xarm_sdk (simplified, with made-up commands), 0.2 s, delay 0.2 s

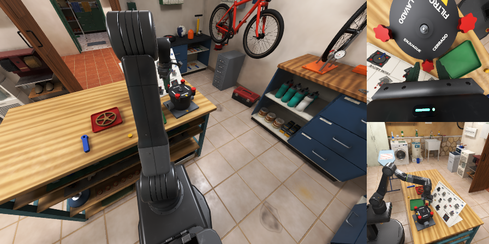R 593 -184 161, 0 0 -100, -85 53 0, 42. Base. Camera -95 -29 586, 62 -24 -74, -36 -93 0
arm.set_servo_cartesian([593.0, -184.4, 160.8, 179.9, 0.1, -122.3])
arm.set_gripper_position(322)
base.move(0.0, 0.0, 0.0)

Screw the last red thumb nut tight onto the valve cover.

arm.set_servo_cartesian([593.1, -184.4, 161.2, 180.2, -0.1, -68.7])
